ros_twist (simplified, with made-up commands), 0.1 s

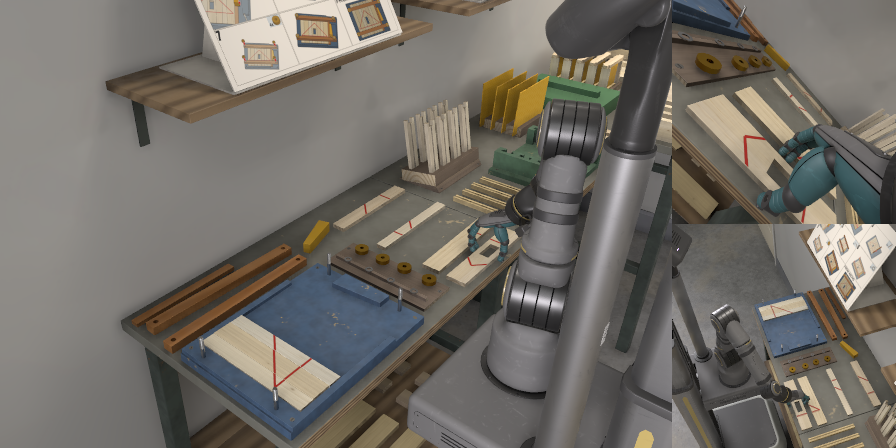R 276 -245 16, 0 0 -100, 100 0 0, 51, tips 12 7 105, 18 71 106, 3 71 105. Base. Camera -238 831 807, 56 -64 -53, -76 -66 -1

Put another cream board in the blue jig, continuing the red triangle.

twist: {linear: {x: 0.000, y: 0.000, z: 0.000}, angular: {x: 0.00, y: 0.00, z: 0.00}}
gripper: {position: 0.051}
thumb: {thumb_x: 0.000, thumb_y: 0.000, thumb_z: 0.000}
index: {index_x: 0.000, index_y: 0.000, index_z: 0.000}
middle: {middle_x: 0.000, middle_y: 0.000, middle_z: 0.000}
cmd_vel: {linear: {x: 0.000, y: 0.000}, angular: {z: 0.00}}
